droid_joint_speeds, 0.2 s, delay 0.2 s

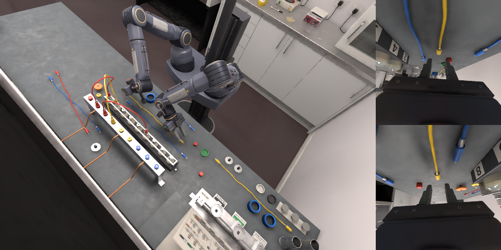R joints -1 58 22 98 -78 88 -22, 467 -219 49, 2 -71 -71, 100 3 0, 32. L joints -7 55 10 100 -71 81 -22, 453 228 49, -2 71 -71, -100 -3 0, 32. Torso joints 521. Base. Camera 904 463 956, -49 -24 -84, -67 72 18

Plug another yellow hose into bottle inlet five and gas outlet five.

[0.01, 0.12, -0.06, -0.02, -0.06, -0.07, 0.08, 0.71, 0.02, 0.12, -0.05, -0.03, -0.06, -0.08, 0.07, 0.71, 0.000, 0.000, 0.000, 0.00]
